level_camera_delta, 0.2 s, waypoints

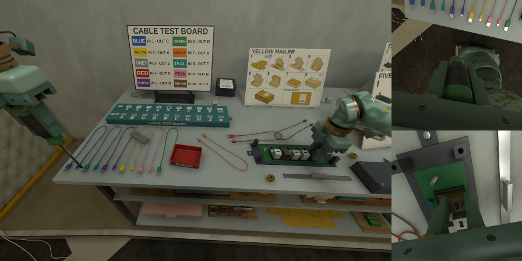R 446 441 350, 0 100 0, -4 0 -100, 23. L -307 203 225, 0 100 0, 100 0 -7, 29. Base. Camera 474, 0 68 74, 100 0 0

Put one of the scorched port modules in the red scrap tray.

R500499499500500500477 L500500500500500500490 B500500500
